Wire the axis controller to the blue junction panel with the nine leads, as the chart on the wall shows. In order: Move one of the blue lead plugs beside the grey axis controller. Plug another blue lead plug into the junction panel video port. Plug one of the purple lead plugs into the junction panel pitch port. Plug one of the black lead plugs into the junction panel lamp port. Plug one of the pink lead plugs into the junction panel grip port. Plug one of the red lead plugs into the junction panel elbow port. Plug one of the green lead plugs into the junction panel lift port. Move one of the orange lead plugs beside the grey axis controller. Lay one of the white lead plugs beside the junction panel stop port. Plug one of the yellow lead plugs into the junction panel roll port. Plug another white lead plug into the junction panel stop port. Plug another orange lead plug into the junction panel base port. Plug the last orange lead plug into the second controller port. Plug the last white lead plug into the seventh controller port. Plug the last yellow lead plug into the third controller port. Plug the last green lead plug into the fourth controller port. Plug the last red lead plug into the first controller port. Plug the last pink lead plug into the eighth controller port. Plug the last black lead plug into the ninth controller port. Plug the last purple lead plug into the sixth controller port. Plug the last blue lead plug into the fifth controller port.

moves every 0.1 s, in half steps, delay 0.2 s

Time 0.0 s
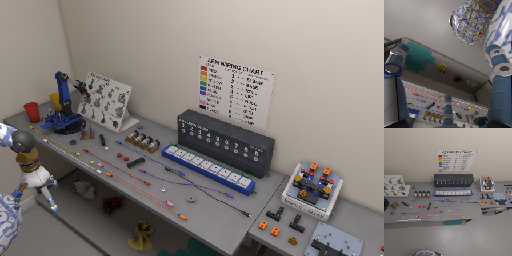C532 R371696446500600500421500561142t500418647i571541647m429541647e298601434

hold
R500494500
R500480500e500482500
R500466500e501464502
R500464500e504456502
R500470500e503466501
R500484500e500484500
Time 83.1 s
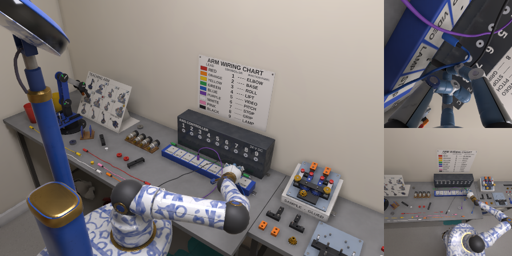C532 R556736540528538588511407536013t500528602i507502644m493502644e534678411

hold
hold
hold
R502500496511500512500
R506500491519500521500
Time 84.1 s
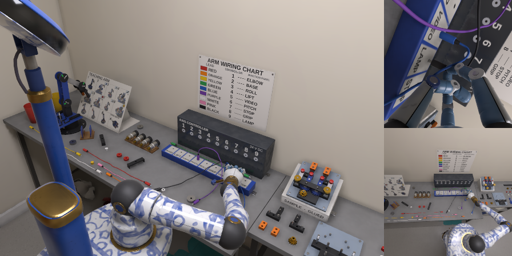C532 R556737538524531592522406526013t500528602i507503644m493504644e532690405

R500508500
hold
hold
hold
R501510502
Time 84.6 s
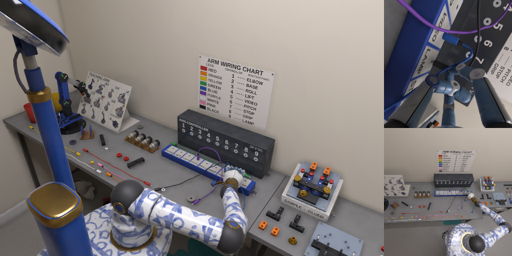C532 R556738538524530592522406525015t500528602i507505645m494506644e531692404

R502514503
hold
hold
R498502501
R498498501
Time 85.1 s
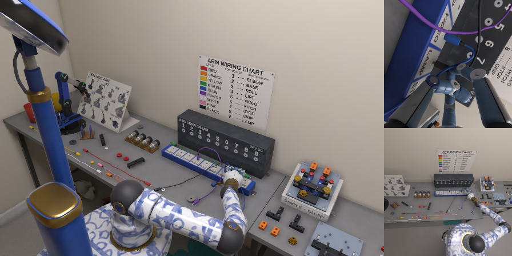C532 R557739538524530592522406525017t500528602i508507645m494509645e531693404

hold
hold
R501502502
hold
Ri505503499m494504499
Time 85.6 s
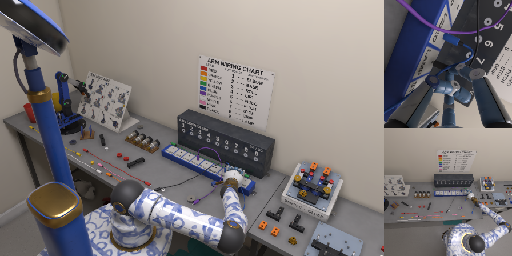C532 R557739538524530592522406525015t500528602i508505645m494507644e531692405

Ri509506499m491506499
Rm491506499
Rt500500499i507504501m493503501
Rt500500498i501500502m498499502
Rt500500499i499498502m501497503
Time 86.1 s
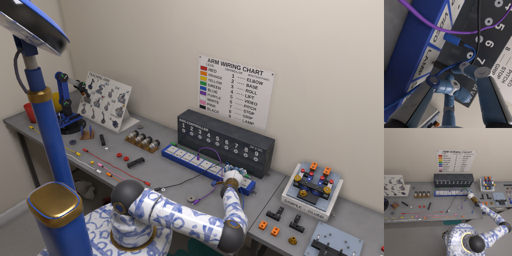C532 R557739538524531592522406526026t500528602i515509644m486512643e531692405

Ri498498502m502497502
Rt500500501m502497501
Rt500500501m501498501
Rt500500501
hold
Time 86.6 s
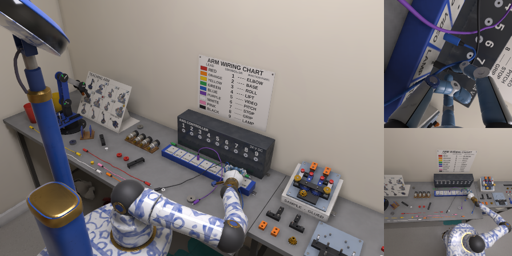C532 R557739538524531592522406526024t500528601i514508646m486508646e531692405

hold
R499500506488500489500
R499500510478500478500
R501500509484500484500
hold
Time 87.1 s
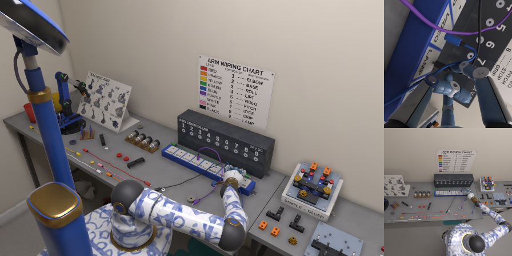C532 R557739539525533591519406529024t500529602i513508646m487508647e532688407

R500498500499502498500
hold
hold
hold
Ri491494498m508495498
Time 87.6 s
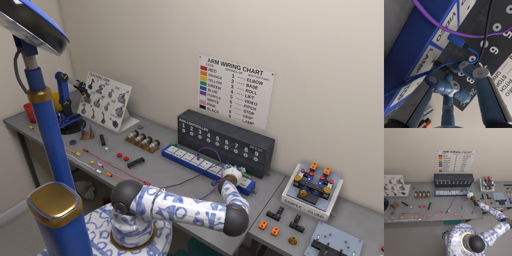C532 R557739540528537588512407535024t500529602i513508646m487508647e534681411

Ri485491492m515491491
Rm514492492
Ri482490487m519490487
Ri481492487m519492487
R500504500i480494487m519493487
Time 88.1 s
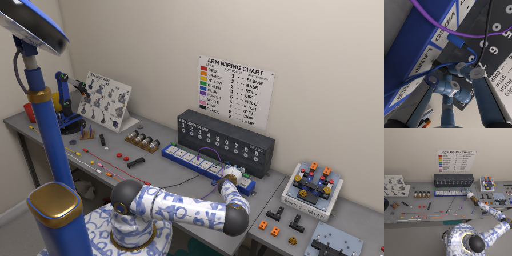C532 R557739540528537588512407535016t500528602i509503645m491504645e534680411

Rm519494488
hold
Rt500500499
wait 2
R501510502
R503516501
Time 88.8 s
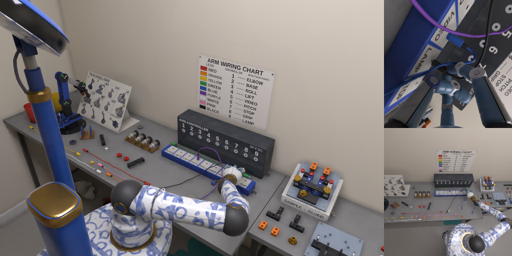C532 R557738540529537588511407535015t500528601i508502643m492502644e534680411

R503520501
R502524499
R500526500
R500522500
R500520500
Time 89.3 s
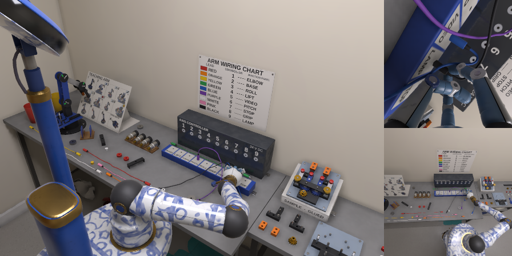C532 R557741540529537589511407535017t500528601i508506644m491506645e534683411

hold
R501506502
R501498502
R501494502
R501494502
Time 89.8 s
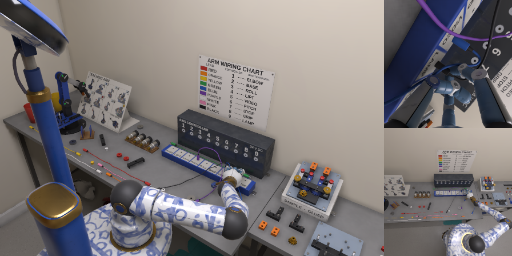C532 R557741540529537589511407535017t500528601i508506644m491507645e534683411

R500496500
hold
hold
Rt500500501i500502499m502501497
Ri510506500m491505499
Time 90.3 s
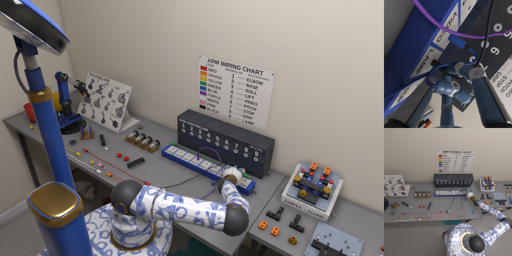C532 R557740540528537588512407535014t500528601i507501643m491501644e534681412

Rt500500499i509505499m491505499
Ri510505499m491505498
Ri504503503m497503502
Ri499502504m502501503
Rt500500501i496500503m506500503
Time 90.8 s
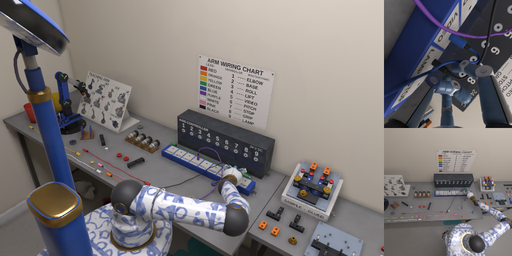C532 R557740540528537588512407535028t500528601i517506642m482507642e534681411

Ri497500502m505500502
Rt500500501
Rt500500501
hold
hold
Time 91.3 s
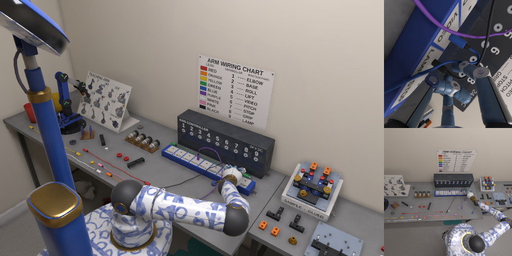C532 R557740540528537588512407535024t500529602i514508646m486508646e534681411

hold
R492482477
R480462453497498499500
R461460449483494500500e489396481
R445470458467492498500e485342524
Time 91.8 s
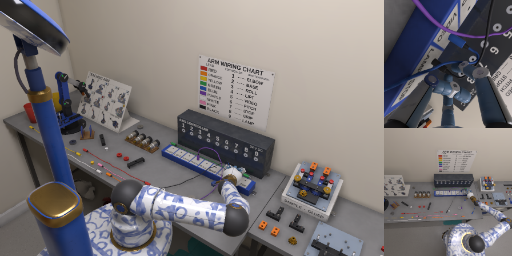C532 R556738538529537588512407535024t500529602i514508646m487508646e534679409

R441480473455488497500e470310573
R443486480447484497500
R441490484443482497500
R441488484443480497500
R446486488449480496500
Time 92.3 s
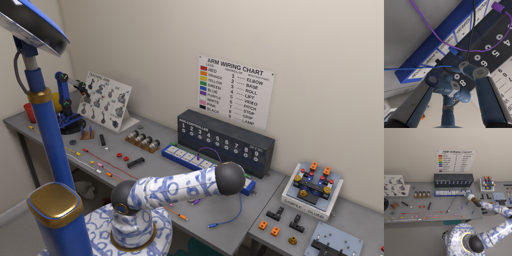C532 R540732527521566572503426567024t500529602i514508646m487508646e522629427

R452488489455482497500
R456490489460484498500
R457490490464482497500
R453492491464480497500
R446496488462478497500
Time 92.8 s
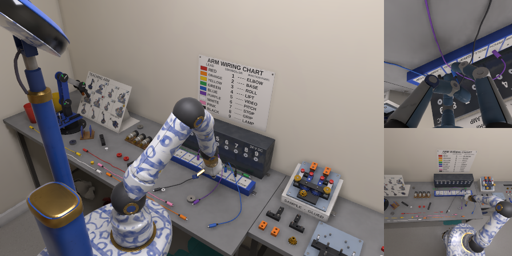C532 R526730523513590542487459590024t500529602i514508646m487508646e492607457

R429498485456472496500
R414502480451464495500
R394508475446454491500
R379514471444446489500
R375518468449444486500
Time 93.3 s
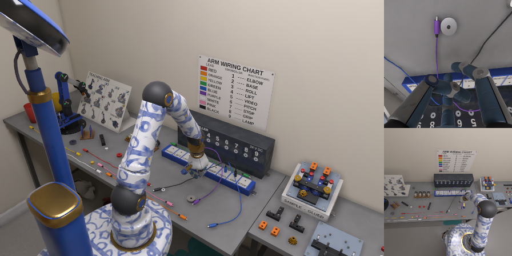C532 R506731517510599508460496591024t500528602i514508646m487508646e468605472

R379526468459446482500
R397538473470456484500
R422550480481470486500
R456558489490484492500
R481556493496494498500
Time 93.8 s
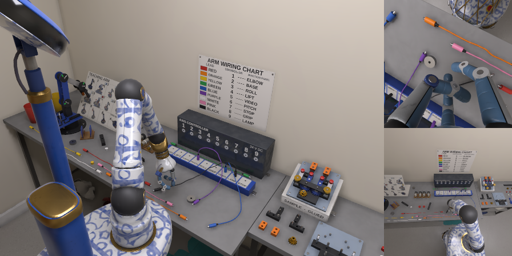C532 R475739508528594480426534558024t500529602i514508646m487508646e446611482

R496536498
hold
hold
hold
R505514487500496500500
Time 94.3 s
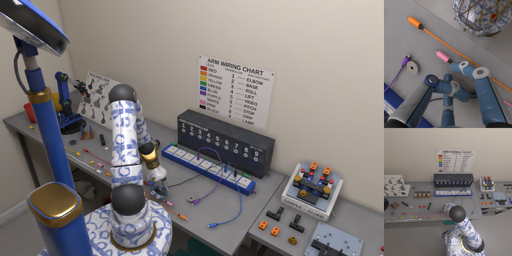C532 R472748507531593478425538554024t500529602i514508646m487508646e443616488

R510528476500494500500
R509532482
R506528494
R503516498
hold
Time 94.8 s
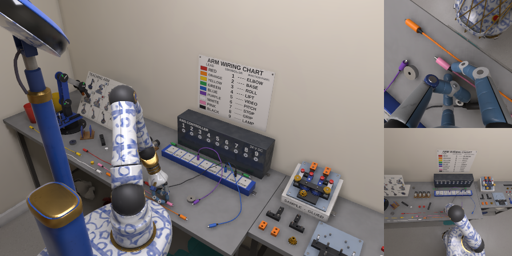C532 R473754503531593479423538552024t500528602i514508646m487508646e442620492

Ri500502501m499502502
Ri500504502m498502503
Ri491497499m508496500
Ri481491489m519490488
Ri484492489m517491488
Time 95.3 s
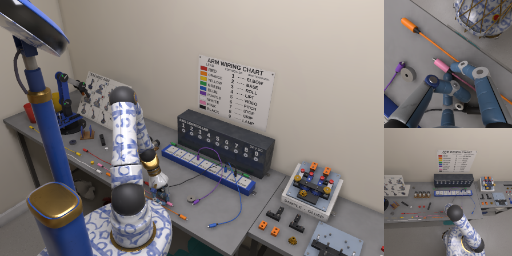C532 R473755504531593479423538552022t500528602i513506646m488506646e442620492

Ri487495491m514496490
Ri488500494m512501494
R500500500i488500494
hold
hold
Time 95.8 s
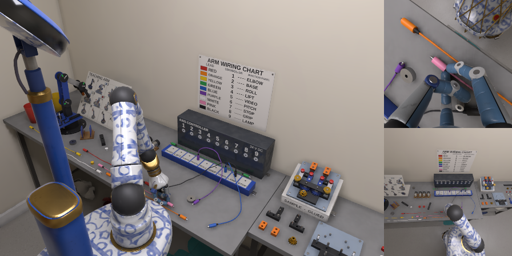C532 R474755503531593479423538552015t500529602i509501644m492500643e442621493

hold
hold
hold
R500480500e497486488
R500462500
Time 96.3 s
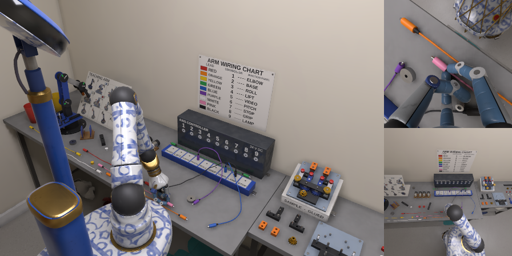C532 R474756503531593479423538552015t500529602i509501644m492500643e442621493

R499460498
R500464500
R500478500
hold
hold
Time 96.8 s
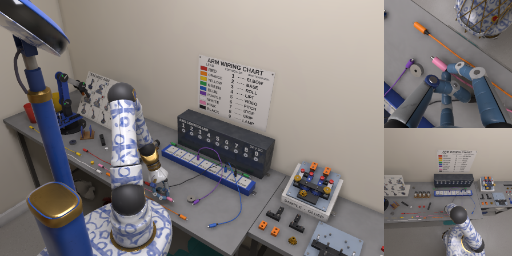C532 R473746503531593479423538552015t500529602i509502644m492500643e443614486

hold
hold
R501484502
R499462503
R498426501
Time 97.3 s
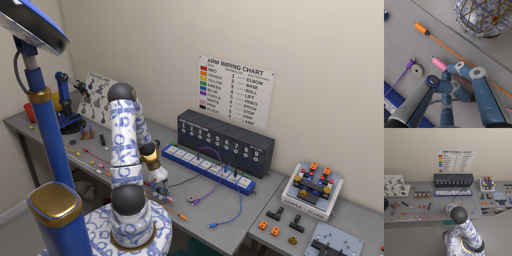C532 R473745504531593479423538552015t500529602i509502644m492500643e443613485

R498396501
R500382500
R500378500
R498376501
R497376502
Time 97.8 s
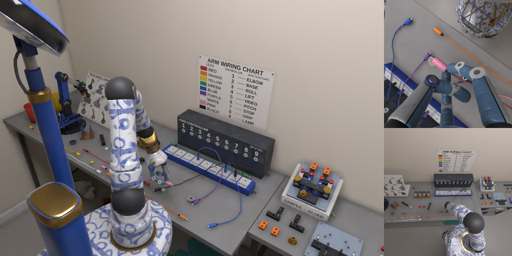C532 R473717504531593480423537552015t500529602i509502644m492500643e448599462

R498376504497498499500
R498378504498496501500
R492388510498494501500
R482400517497492499500
R473412525497492499500
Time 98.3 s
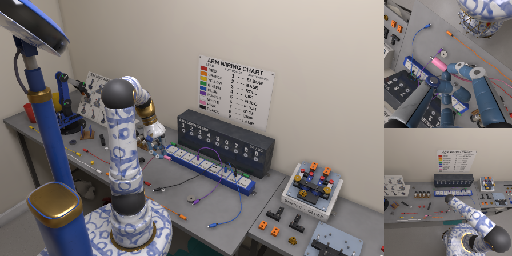C532 R472684505531593481421536549015t500529602i509502644m492500643e452593442

R469420528499492498500
R469426528500492500500
R470432527498492501500
R472446526498492501500
R472458523500492500500
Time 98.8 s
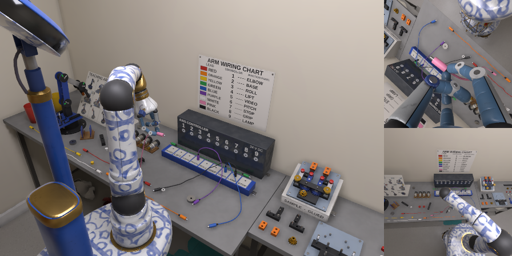C532 R464662512532593484417536543015t500529602i509502644m492500643e451593442

R476462521500492500500
R479466519500492500500
R482474517500492500500
R486482512500492500500
R494492506
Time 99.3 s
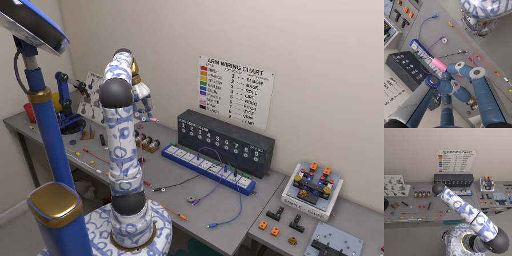C532 R458651518533593486414536536015t500529602i509502644m492500643e449593446

hold
hold
hold
hold
hold
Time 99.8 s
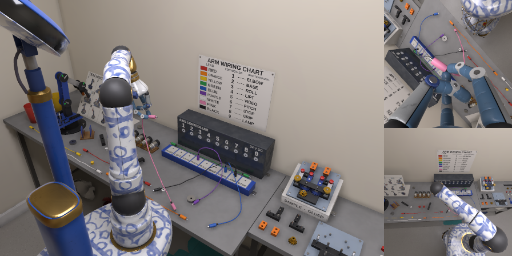C532 R457650518533593487413536534015t500529602i509502644m492501643e449594446

R500498500
hold
hold
hold
hold
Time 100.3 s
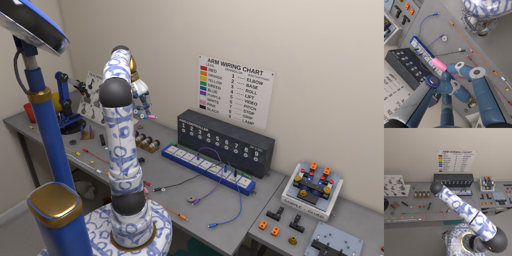C532 R457650518533593487413536534015t500529602i509502644m492501643e449594446

R500488500500496500500
R501472502500492500500
R502446503500492500500
R501426504500492500500
R500428507500492500500
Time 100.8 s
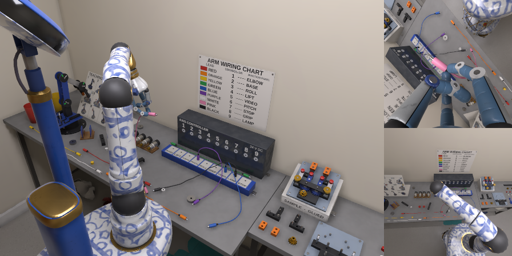C532 R457644519534593489412536530015t500529602i509502644m492501643e449594446

R501442512500492500500
R499466520499492498500
R496488529499492498500
R494498538500492500500
R495500542500492500500e484514540
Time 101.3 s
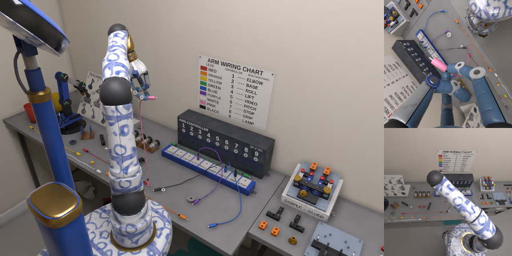C532 R457631523535593491410536523015t500529602i509502644m492501643e448595452

R496500544500492500500
R494500545502492499500
R495500547502492499500
R494500545500492500500
R494500545500492500500
